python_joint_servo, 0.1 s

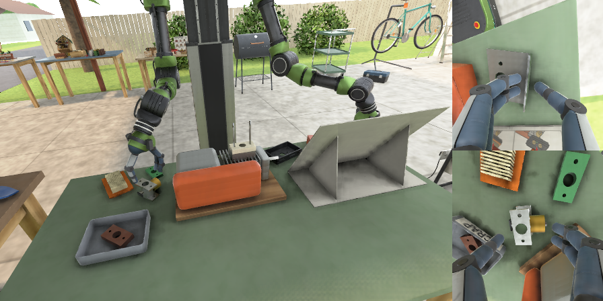R joints 5 5 90 -32 -60 -134, 568 -323 87, 8 -8 -99, -72 69 -12, 77, tips 0 -48 145, 12 47 146, -12 47 147. L joints 39 17 68 -18 -59 -142, 464 556 20, -5 -16 -99, 32 93 -17, 21, tips 0 20 145, 12 -19 147, -12 -19 147. Torso joints 672. Base. Camera 1223 -143 532, -85 13 -52, 18 98 -6
right.servo_j([0.085, 0.096, 1.577, -0.557, -1.053, -2.339])
right.gripper.move(0.077)
right.move_thumb(0.000, -0.048, 0.145)
right.move_index(0.012, 0.047, 0.146)
right.move_middle(-0.012, 0.047, 0.147)
left.servo_j([0.689, 0.292, 1.178, -0.309, -1.030, -2.483])
left.gripper.move(0.021)
left.move_thumb(0.000, 0.020, 0.145)
left.move_index(0.012, -0.019, 0.147)
left.move_middle(-0.012, -0.019, 0.147)
torso.move(0.672)
base.move(0.000, 0.000, 0.000)

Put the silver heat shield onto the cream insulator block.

right.gripper.move(0.078)
left.servo_j([0.689, 0.292, 1.175, -0.308, -1.029, -2.483])
left.gripper.move(0.011)
left.move_thumb(0.000, 0.015, 0.145)
left.move_index(0.012, -0.014, 0.147)
left.move_middle(-0.012, -0.014, 0.147)
